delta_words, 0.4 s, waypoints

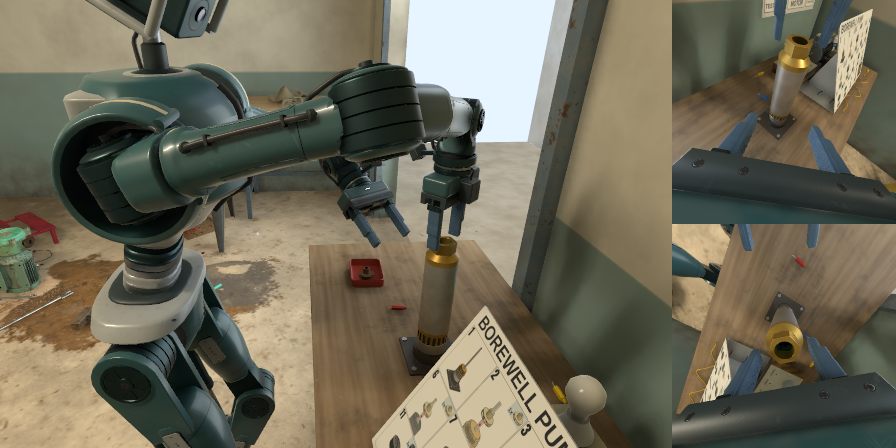R 195 355 689, 0 100 0, 68 0 73, 64. L 113 413 801, 49 55 -67, -80 0 -59, 72. Base. Camera 633, 0 44 90, 100 -1 0

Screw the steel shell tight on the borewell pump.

R left 20 up 42 near 29 tipaway 3 tipright 8 L right 0 B500500500
